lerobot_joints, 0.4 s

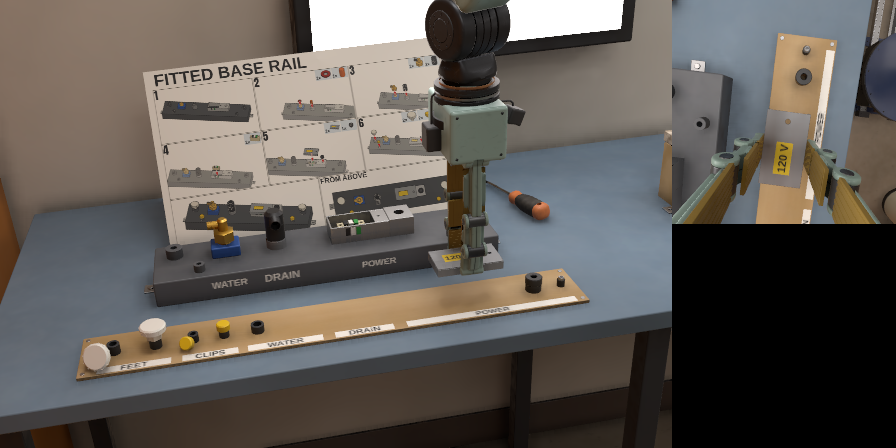R joints 70 39 116 0 24 -69, 267 -642 86, 0 -1 -100, 1 100 -1, 56. Torso joints 152. Base. Camera 604 395 677, -12 -89 -45, -98 17 -6
{"j1.pos": 69.7, "j2.pos": 39.4, "j3.pos": 116.2, "j4.pos": -0.1, "j5.pos": 24.1, "j6.pos": -68.9, "grip.pos": 32, "t1.pos": 152.1, "forward.pos": 0.0, "left.pos": 0.0, "turn_left.pos": 0.0}

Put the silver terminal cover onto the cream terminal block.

{"j1.pos": 67.4, "j2.pos": 42.5, "j3.pos": 101.2, "j4.pos": 0.2, "j5.pos": 36.3, "j6.pos": -67.3, "grip.pos": 27, "t1.pos": 152.0, "forward.pos": -0.1, "left.pos": 0.1, "turn_left.pos": 0.0}
